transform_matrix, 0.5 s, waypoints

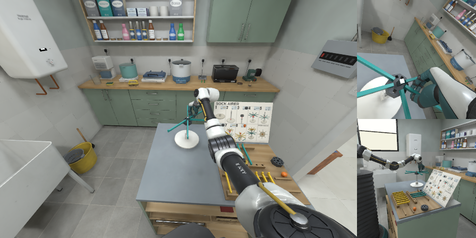R 643 -425 207, 2 0 -100, 97 24 2, 6, tips 16 36 125, 25 56 126, 7 57 125, -10 42 57, -22 42 52. Base. Camera 71 -43 692, 72 -34 -60, -43 -90 0
matrix: -0.242 0.970 0.022 0.643 0.970 0.242 0.000 -0.425 -0.005 0.021 -1.000 0.207; gripper: 0.006; thumb: 0.016 0.036 0.125; index: 0.025 0.056 0.126; middle: 0.007 0.057 0.125; ring: -0.010 0.042 0.057; little: -0.022 0.042 0.052
base: 0.000 0.000 0.000

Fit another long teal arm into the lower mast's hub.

matrix: -0.242 0.970 0.022 0.642 0.970 0.242 0.000 -0.426 -0.005 0.021 -1.000 0.221; gripper: 0.017; thumb: 0.015 0.031 0.125; index: 0.024 0.063 0.126; middle: 0.007 0.062 0.125; ring: -0.010 0.041 0.061; little: -0.021 0.038 0.056
